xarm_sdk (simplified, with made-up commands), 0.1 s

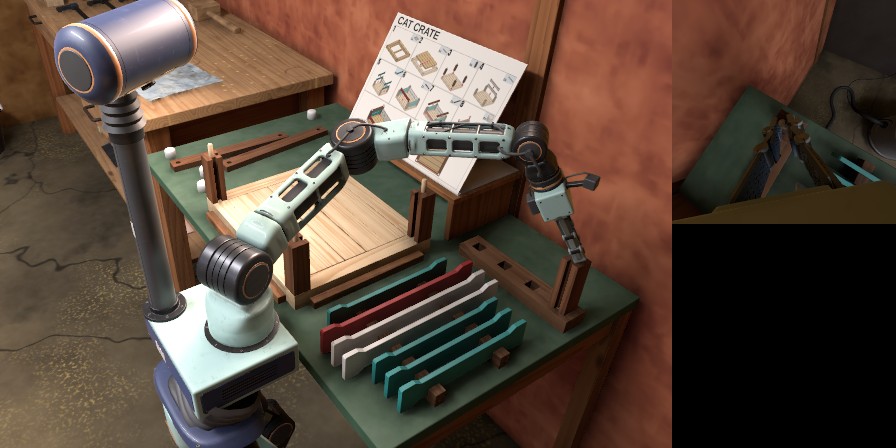R 696 -268 200, 35 -36 -87, -71 -70 0, 12. Base. Camera -301 -827 1001, 45 67 -58, 83 -56 0
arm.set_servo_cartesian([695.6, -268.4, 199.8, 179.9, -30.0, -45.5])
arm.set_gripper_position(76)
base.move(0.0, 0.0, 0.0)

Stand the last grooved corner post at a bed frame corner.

arm.set_servo_cartesian([696.2, -268.7, 202.2, 179.9, -30.0, -45.5])
arm.set_gripper_position(1)
base.move(0.0, 0.2, 0.0)
